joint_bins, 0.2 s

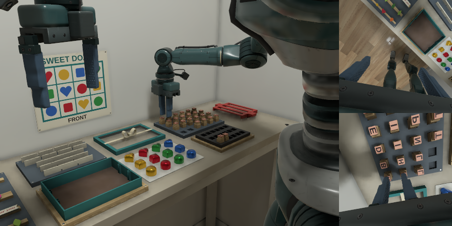R joints 23 47 -22 77 50 -89 -56, 452 -436 60, -1 1 -100, -87 49 1, 27. L joints 88 47 -83 120 -89 95 -107, 384 162 296, 0 0 -100, 0 -100 0, 110. Torso joints 508. Base. Camera 91 515 398, 32 -89 -32, -94 -34 -1

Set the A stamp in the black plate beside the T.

138 123 125 113 125 130 121 62 128 128 128 128 128 128 128 255 128 128 128 128
